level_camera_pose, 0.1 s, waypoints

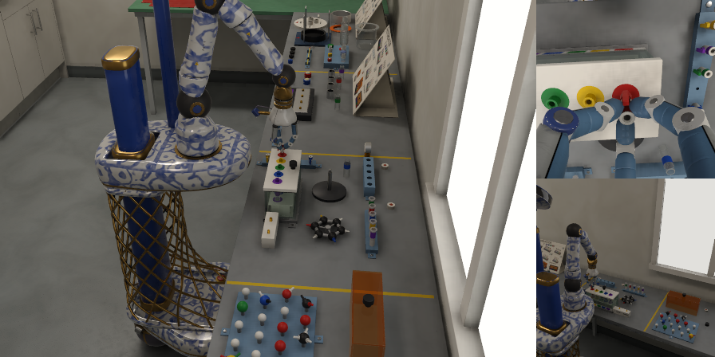R 32 997 1719, -3 100 2, 63 0 77, 8, tips 0 -11 146, 11 6 146, -11 6 146. Base. Camera 1173, -1 55 83, 100 1 0
R508749680497600502563500577008t500500500i500500500m500500500 B500500500

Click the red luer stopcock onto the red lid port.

R508749680498600502563500577000t500510495i485492491m512494493
